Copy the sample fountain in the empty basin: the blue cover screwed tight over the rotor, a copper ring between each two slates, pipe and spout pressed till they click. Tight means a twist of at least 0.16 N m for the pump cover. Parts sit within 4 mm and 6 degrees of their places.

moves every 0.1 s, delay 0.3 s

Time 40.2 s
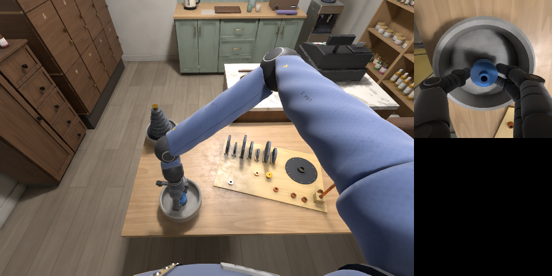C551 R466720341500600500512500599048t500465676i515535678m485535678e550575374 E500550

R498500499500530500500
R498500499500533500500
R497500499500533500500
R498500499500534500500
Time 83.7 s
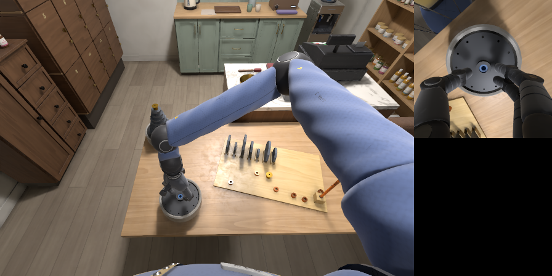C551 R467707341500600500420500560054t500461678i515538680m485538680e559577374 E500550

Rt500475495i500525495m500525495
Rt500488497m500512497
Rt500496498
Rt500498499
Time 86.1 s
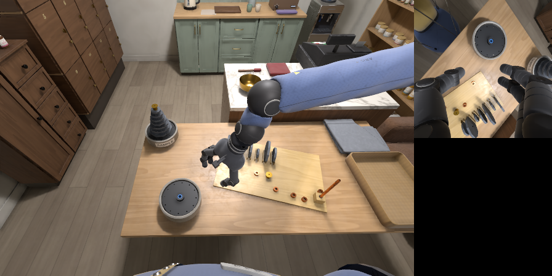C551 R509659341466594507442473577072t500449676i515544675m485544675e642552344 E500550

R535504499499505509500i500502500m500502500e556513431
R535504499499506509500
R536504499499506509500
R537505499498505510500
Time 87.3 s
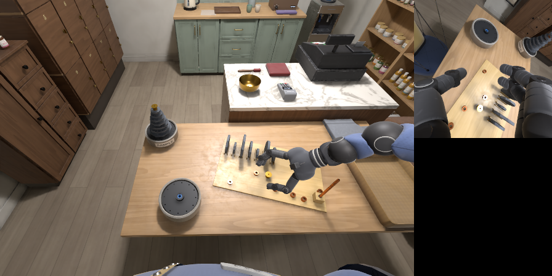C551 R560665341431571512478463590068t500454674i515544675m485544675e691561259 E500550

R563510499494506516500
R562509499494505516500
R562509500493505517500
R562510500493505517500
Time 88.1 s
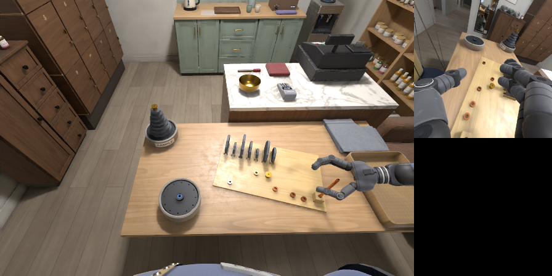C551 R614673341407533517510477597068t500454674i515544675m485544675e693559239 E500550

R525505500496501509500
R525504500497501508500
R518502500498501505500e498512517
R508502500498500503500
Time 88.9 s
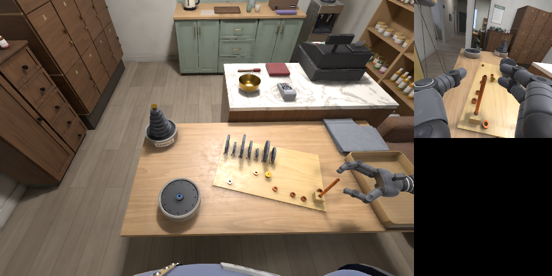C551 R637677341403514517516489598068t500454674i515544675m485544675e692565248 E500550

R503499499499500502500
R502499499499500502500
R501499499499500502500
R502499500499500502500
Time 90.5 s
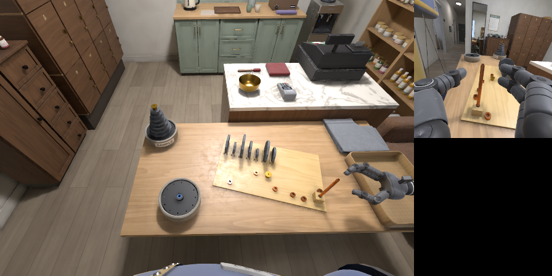C551 R648681340402505518517496598068t500454674i515544675m485544675e689586248 E500550

R496529502499500503500e488536501
R489528503e490526508
R485519503e493515509
R485510502e497506508
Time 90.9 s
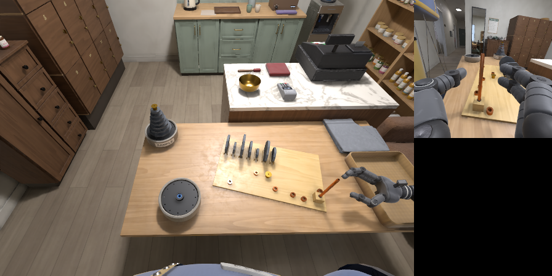C551 R648692341402500517517499598068t500454674i515544675m485544675e685600246 E500550

R491502501
hold
R498498499
hold
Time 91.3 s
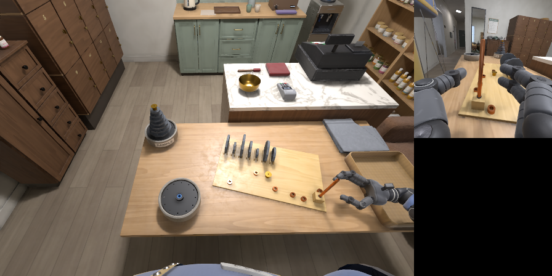C551 R644698342402499517517499598068t500454674i515544675m485544675e684602249 E500550

hold
hold
hold
hold
R498497499
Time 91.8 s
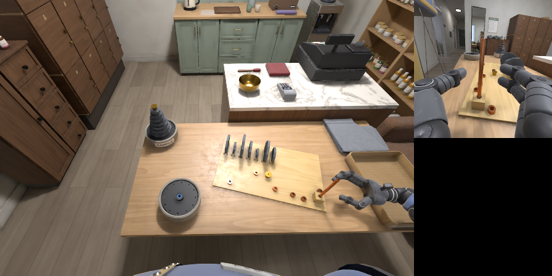C551 R644698342402500517517499598068t500454674i515544675m485544675e684602249 E500550

hold
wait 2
R492499500499501500500t500504494i500494491m500494491
R485499500t500510489i500488485m500488485
R480499501t500512486i500489487m500489487e501497502
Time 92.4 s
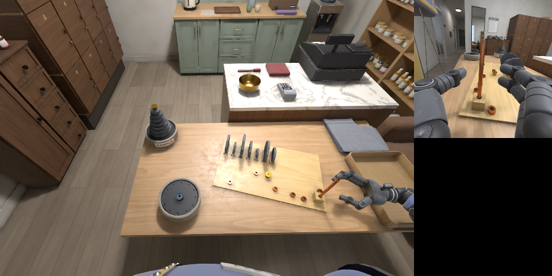C551 R643698342402500517517499598068t500454674i515544675m485544675e684601249 E500550

R479499501t500510490i500490493m500490493e501497502
R482498501i500491498m500491498
R486498501i500494500m500494500
Rt500502500i500495500m500495500
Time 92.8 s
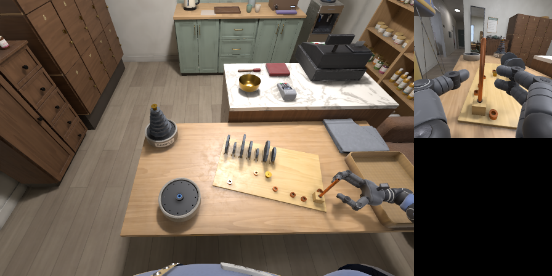C551 R638698343402500518518500598045t500465662i515532661m485532661e685598250 E500550

R497498500t500505501i500496500m500496500
Rt500503500i500500499m500500499
Rt500504499i500498499m500498499
Rt500503500i500496500m500496500
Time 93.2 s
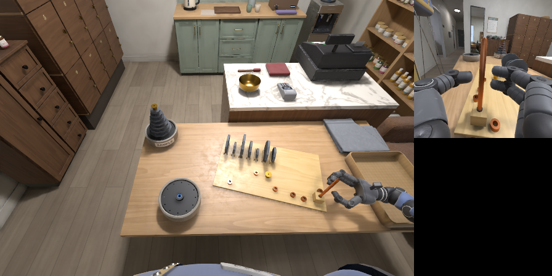C551 R633698343402500518518500598033t500469658i515525660m485525660e685597250 E500550

Rt500504500
Rt500504500i500496500m500496500
Rt500504500i500495500m500495500
Rt500504500i500495500m500495500
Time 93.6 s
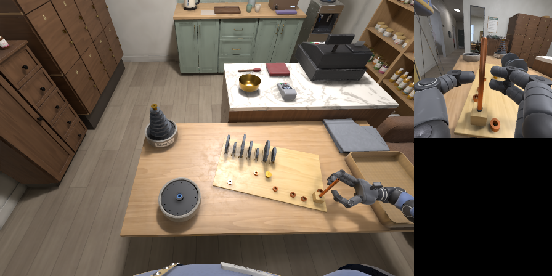C551 R633698343402500518518500598025t500474658i515522660m485522660e685597251 E500550

Rt500504500i500495500m500495500
Rt500504500i500495500m500495500
Rt500504500i500495500m500495500
Rt500504500i500495500m500495500
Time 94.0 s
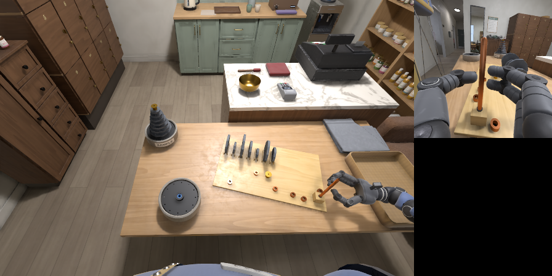C551 R633698343402500518518500598015t500479659i515516660m485516660e685597250 E500550

Rt500504500i500495500m500495500
Rt500505500i500495500m500495500
Rt500503497i500498498m500497498
Rt500510493i500493495m500492495
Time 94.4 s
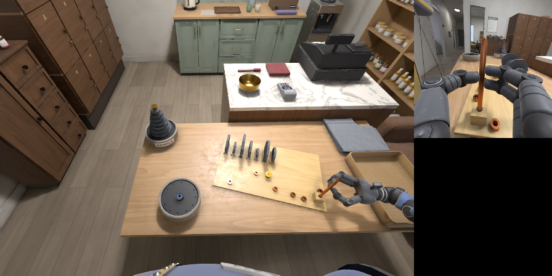C551 R633698343402500518518500598005t500483659i515511660m485511660e685597251 E500550

Rt500516488i500488491m500488491
Rt500518488i500487492m500486491
Rt500519487i500485491m500485491
Ri500485492
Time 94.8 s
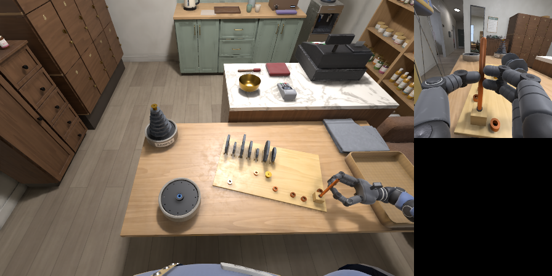C551 R633698343402500518518500598004t500483659i515510660m485510660e685597251 E500550

Ri500486492
Rt500520486m500486492
R499497499
R499490499
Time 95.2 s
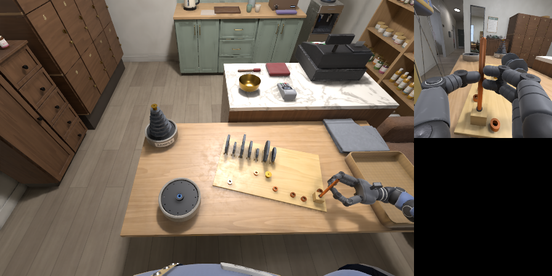C551 R633698343402500518518500598004t500483660i515509660m485509660e685597251 E500550

R496482499
R486476499
R474476499
R457482500t500521484i500488494m500488494
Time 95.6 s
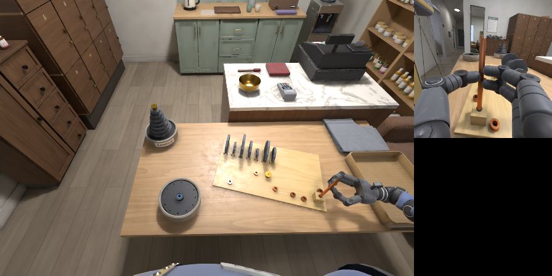C551 R633694343402500518518500598003t500483661i515508659m485509659e686594249 E500550

R443490499
R436494499
R435495499
R436495498
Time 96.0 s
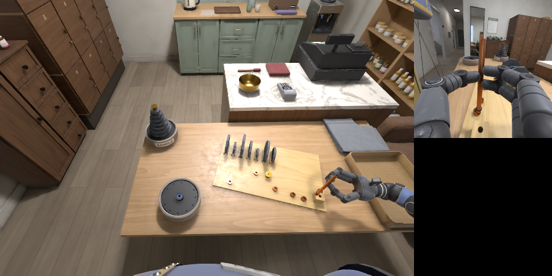C551 R617688343402500518518500598003t500483661i515508659m485508659e688586250 E500550

R436495498e496509510
R436495498e496509511
R435495499e494514513
R435495499t500521483i500489495e493518512
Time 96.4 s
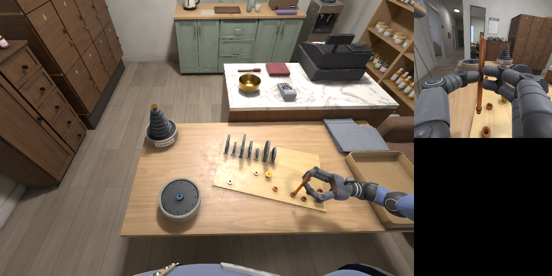C551 R593686343402500518518500598003t500483661i515508659m485508659e688588252 E500550

R435496498e492519513
R435495498e491520515
R435495499
R435495499
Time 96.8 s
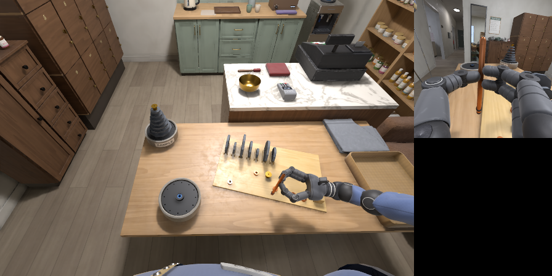C551 R567685343402500518518500598003t500483661i515508659m485508659e686594258 E500550

R435496498
R435495498e484528519
R435495499t500522482i500489495m500489495e482529521
R435495499e479531522
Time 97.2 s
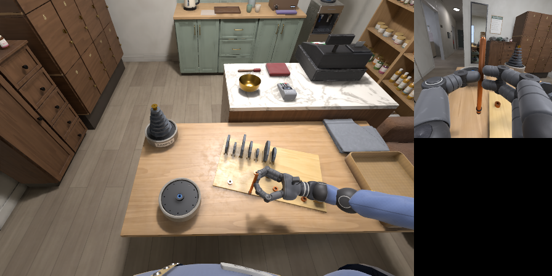C551 R540683343402500518518500598003t500483661i515508659m485508659e681605264 E500550

R436496498e477531522
R435496499e474533522
R435495499e471534522
R435495498i500487493m500487493e469534523
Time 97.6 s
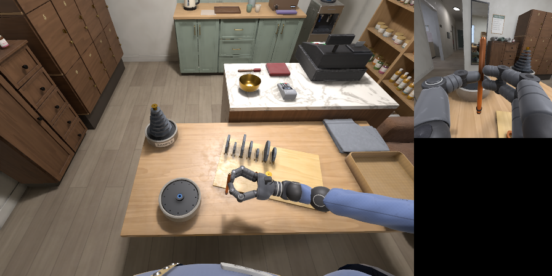C551 R513682343402500518518500598003t500483661i515509660m485509660e672618274 E500550

R436496498t500519484i500485491m500485490e467533523
R440496498t500517488i500483489m500483489e466531521
R446497499t500509498i500486491m500486491e468527519
R458504499i500488493m500488493e473522514
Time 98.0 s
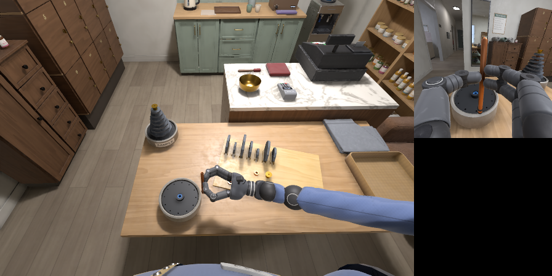C551 R487680343402500518518500598002t500488656i515512663m485512664e659633284 E500550

R474508499
R490505499
R498501499500500500500t500508497i500488492m500488492
hold
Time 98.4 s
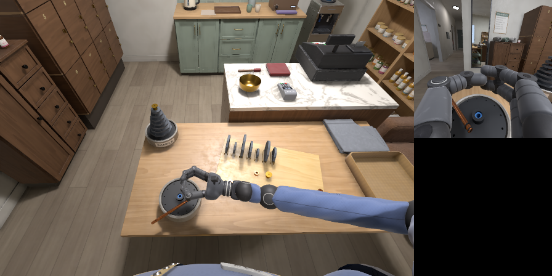C551 R467681342402500518518500598000t500496652i515505659m485505659e648643290 E500550

Rt500506498i500490493m500490493
Rt500503500i500493495m500493495
Rt500500503i500495497m500495497
Rt500497504i500498498m500498498
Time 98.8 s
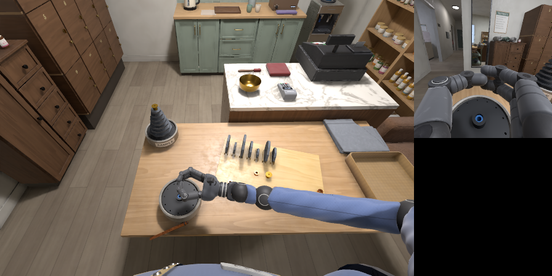C551 R466682343402500518518500598000t500496652i515505660m485505659e647643290 E500550

Rt500494505i500501500m500501500
hold
hold
Ri500500499
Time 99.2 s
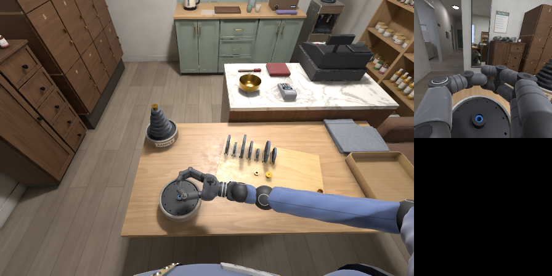C551 R466682343402500518518500598000t500496653i515505660m485505660e647643290 E500550

Rm500500499
Rt500498502i500499499m500499499 E501503
E510521
E524547
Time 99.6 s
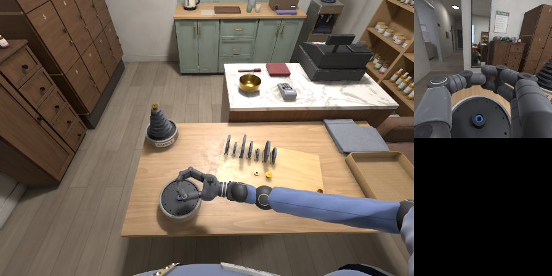C551 R466682343402500518518500598000t500491657i515506660m485506660e647643290 E500550

E537569
E538571
E528552
hold
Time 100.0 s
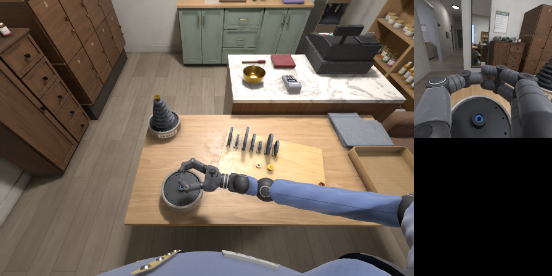C557 R472680345403500523523500597000t500491657i515506660m485506660e650641284 E503556

hold
hold
hold
hold
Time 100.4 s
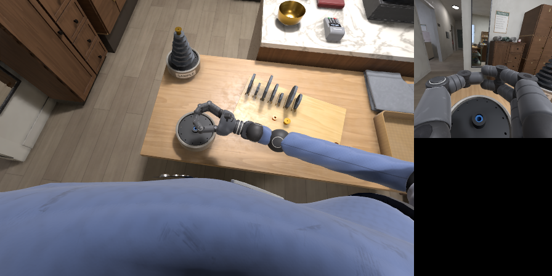C569 R485677351406500534534500594000t500491657i515506660m485506660e655638269 E510568

hold
E501499
E515495
E542486
E576475
E607465
E628459
